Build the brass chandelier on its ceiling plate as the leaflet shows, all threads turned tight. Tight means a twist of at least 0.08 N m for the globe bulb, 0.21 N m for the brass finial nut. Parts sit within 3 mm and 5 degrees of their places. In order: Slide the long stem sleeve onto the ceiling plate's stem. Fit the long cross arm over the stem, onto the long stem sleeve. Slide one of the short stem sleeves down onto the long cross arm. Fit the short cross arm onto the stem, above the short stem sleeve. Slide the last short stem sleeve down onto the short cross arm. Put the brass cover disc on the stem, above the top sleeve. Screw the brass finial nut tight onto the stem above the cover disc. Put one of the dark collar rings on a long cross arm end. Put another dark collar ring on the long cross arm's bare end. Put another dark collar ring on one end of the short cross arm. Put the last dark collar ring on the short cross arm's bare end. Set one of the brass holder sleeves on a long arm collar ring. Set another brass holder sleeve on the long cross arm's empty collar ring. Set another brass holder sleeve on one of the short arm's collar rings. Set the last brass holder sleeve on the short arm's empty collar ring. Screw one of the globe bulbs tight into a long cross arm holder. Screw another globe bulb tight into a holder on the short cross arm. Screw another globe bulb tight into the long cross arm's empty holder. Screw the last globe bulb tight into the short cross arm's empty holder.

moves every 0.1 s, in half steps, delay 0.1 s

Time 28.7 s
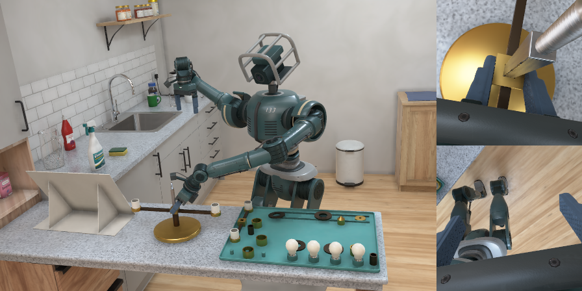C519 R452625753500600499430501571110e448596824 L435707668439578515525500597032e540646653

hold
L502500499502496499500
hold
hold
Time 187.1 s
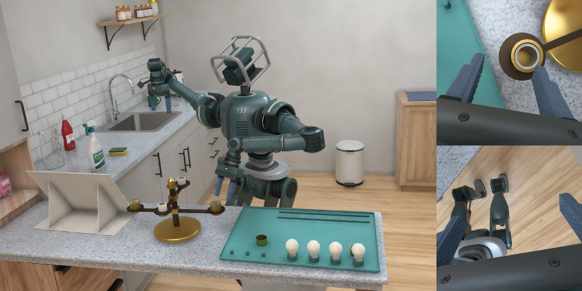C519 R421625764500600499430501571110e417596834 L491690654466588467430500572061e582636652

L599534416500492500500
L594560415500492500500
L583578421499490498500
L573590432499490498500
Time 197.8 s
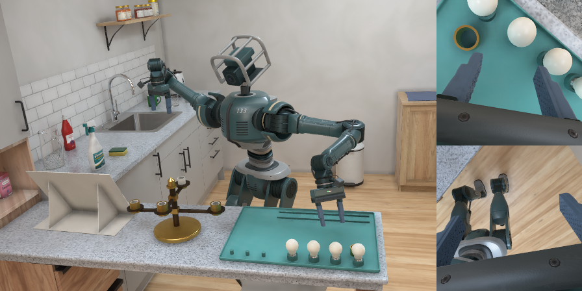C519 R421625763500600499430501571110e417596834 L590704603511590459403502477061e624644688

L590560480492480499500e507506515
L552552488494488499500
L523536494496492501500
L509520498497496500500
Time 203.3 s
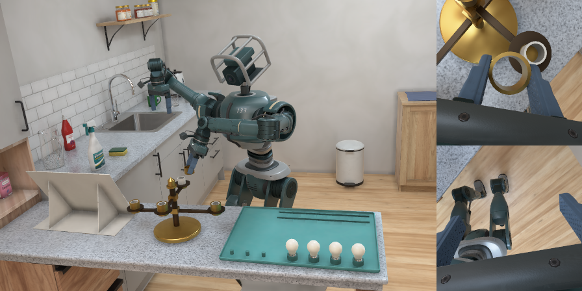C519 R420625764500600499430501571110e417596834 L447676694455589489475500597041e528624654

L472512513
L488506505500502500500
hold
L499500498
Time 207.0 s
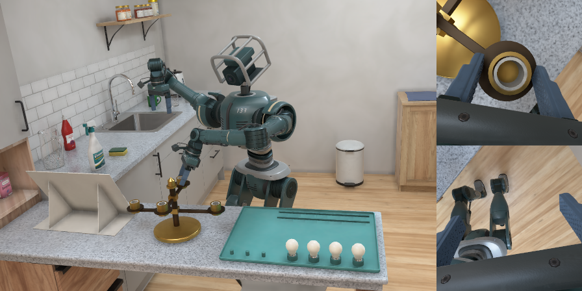C519 R421625763500600499430501571110e417596834 L441689697454588490478500598057e523631655

L545452489503494500500e541470487
L576454463507486496500e582472474
L597470438512480495500
L603488423515476493500
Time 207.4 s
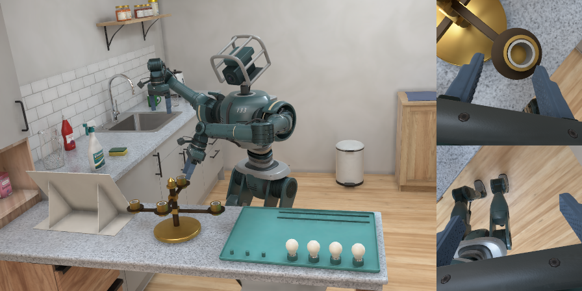C519 R420625764501600499430501571110e417596834 L453679693456589490472497596057e539626650

L605504416516470492506
L604512412516466492500
L603516411518464490500e629520505
L603520411518462490500e620516517
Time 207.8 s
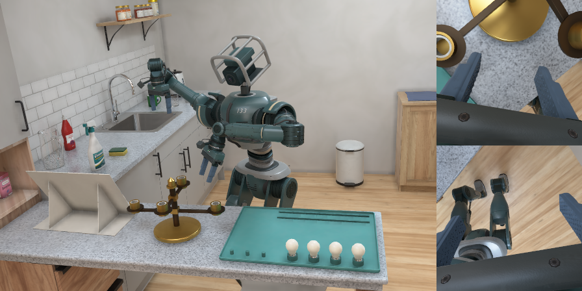C519 R421625763500600499430501571110e417596834 L475680675462592492451488587063e567630648

L601522412517460489500e608516525
L599524413517458489500e602520530
L598526412515456487500
L598528409515456487500
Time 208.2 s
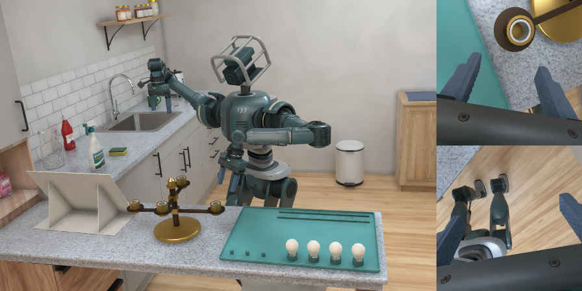C519 R421625763500600499430501571110e417595835 L496685657471595494427482566063e588634654

L600528410514456486500
L598528412513454487500
L595528411510454487500
L597530410510456487500
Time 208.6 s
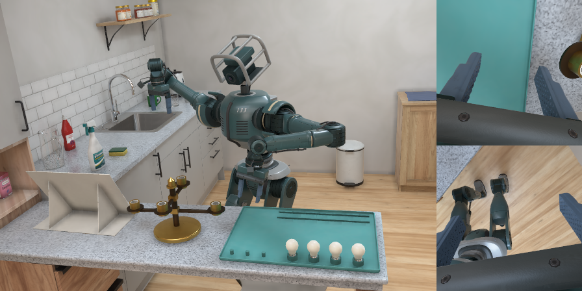C519 R421625764500600499430501571110e417595835 L517691638481598496408484537063e600637661

L597530410508458488500
L595532411507460489500
L595532411505462488500
L597534413505464488500
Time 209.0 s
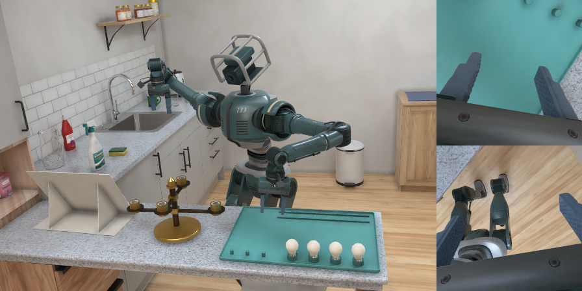C519 R421625763500600499430501571110e417595835 L537697619491600499401491507063e603638663

L592534414502468490500
L589534416501472492500
L574530429499478493500
L553522448501486494500
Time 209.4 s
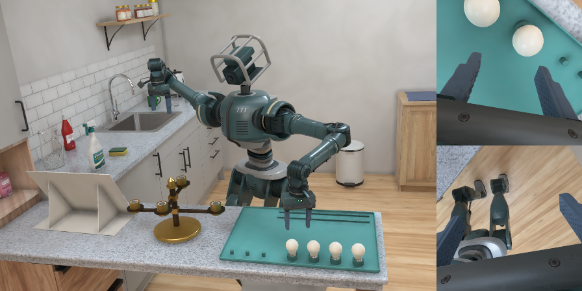C519 R421625763500600499430501571110e417595835 L557705602497600500401498484063e601639662

L530514470499492496500
L513506484
L505502493
hold
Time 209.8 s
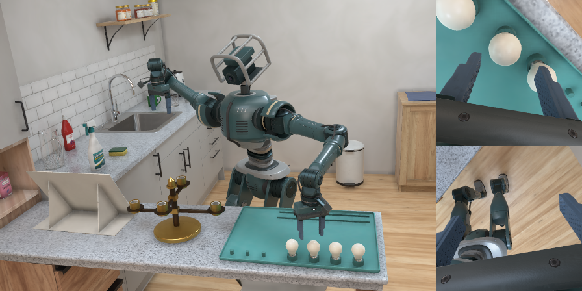C519 R421625763500600499430501571110e417595835 L563707596500600500402500479063e599639660

hold
hold
hold
L506524501
L510548502
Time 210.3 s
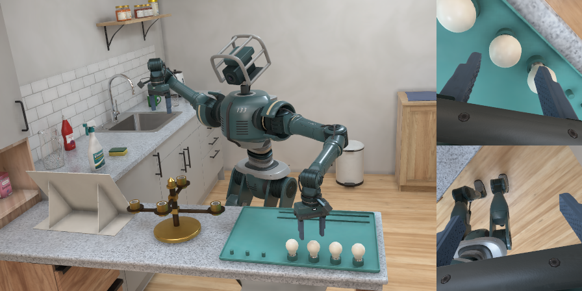C519 R421625764500600499430501571110e417595835 L564709596500600500402500479063e599639660

L508560501
L503556500
L500540500
L500524500
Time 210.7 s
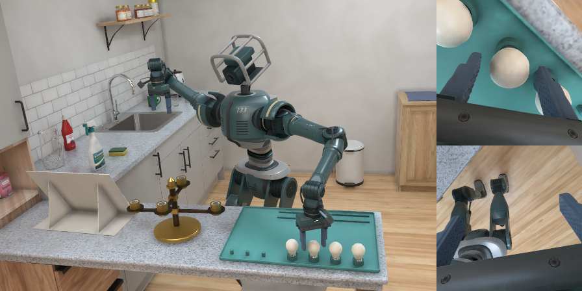C519 R421625763500600499430501571110e417595835 L565720596500600500402500479063e598641659

L500510500
hold
hold
L500500500500500500477
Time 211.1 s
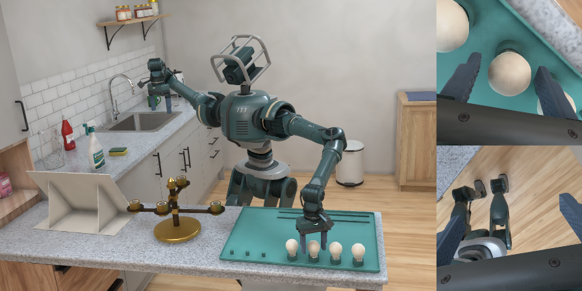C519 R421625763500600499430501571110e417595835 L565721596500600500402500479063e597642659

hold
hold
hold
hold
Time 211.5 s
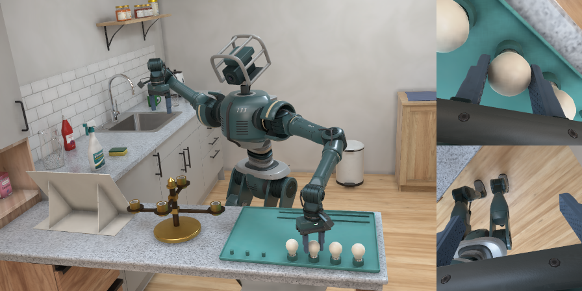C519 R421625763500600499430501571110e417595835 L565721596500600500402500479043e597642659

hold
L500498500500500500496
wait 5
L500472500
L497442503500498500500
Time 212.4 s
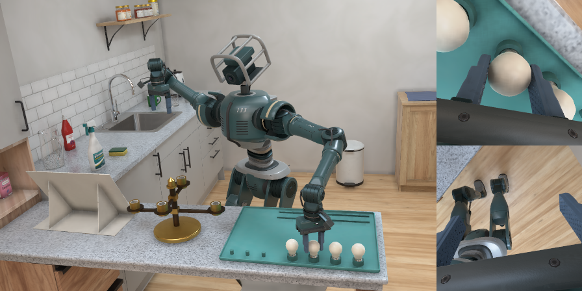C519 R421625763500600499430501571110e417595835 L565719596500600500402500479043e598641660

L474416519500492500500
L445408537502486499500
L422414554502482499500
L408428565502478499500
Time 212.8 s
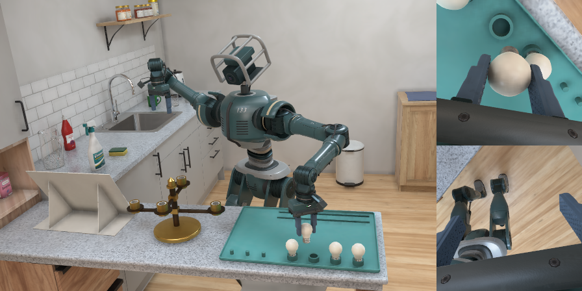C519 R421625764500600499430501571110e417595835 L555701603500600500405500470043e601639662

L399440570502474499500
L395448574503472500500
L393456575503470500500
Re500500500 L390462575501470502500e454488473
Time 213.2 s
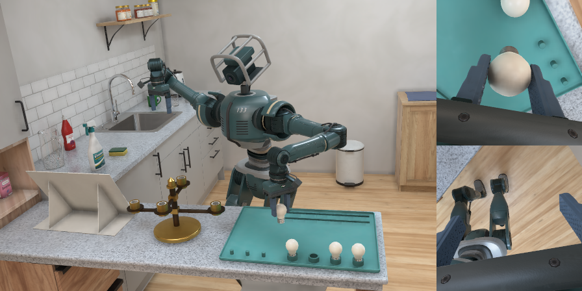C519 R421625763500600499430501571110e417595834 L533690618500600500412500452043e596638658

L389466576500468500500
L390470577502468499500
L390476577503468500500
L389480576503470500500
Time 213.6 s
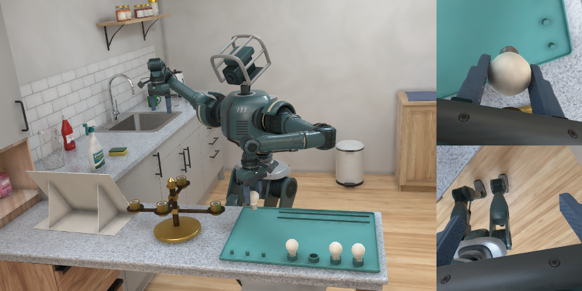C519 R421625763500600499430501571110e417595834 L510683634500600500426500433043e582635652

L390486577500472500500e404484475
L390494577500472500500
L392502576500476500500
L399510570500480500500
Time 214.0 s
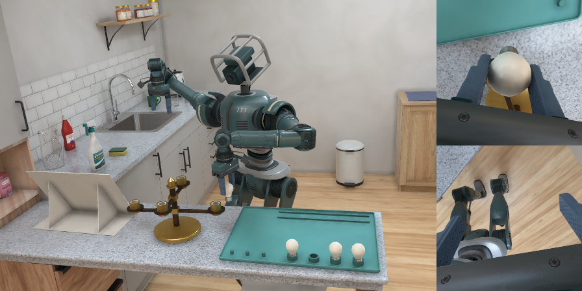C519 R421625764500600499430501571110e417595835 L487682650501600500440500420043e561633647

L424516552501486502500
L450516533501492502500
L476510518501496502500
L489504506
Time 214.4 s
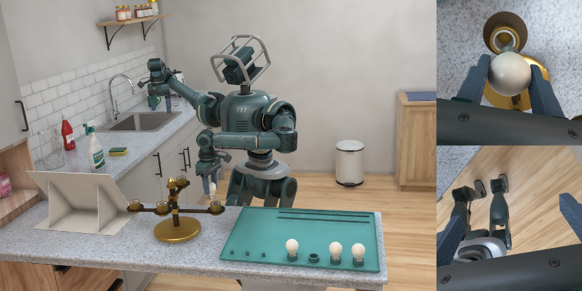C519 R421625763500600499430501571110e417595835 L475685658500600500446500416043e549634648

L497502503
L498500501
hold
hold
L519506498
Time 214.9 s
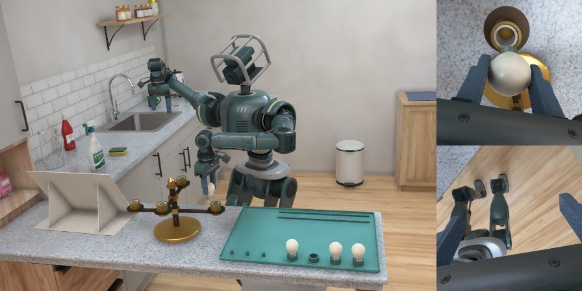C519 R421625763500600499430501571110e417595835 L474685658500600500446500416043e548634648

L533512496
L529514497
L510514500
L500512500
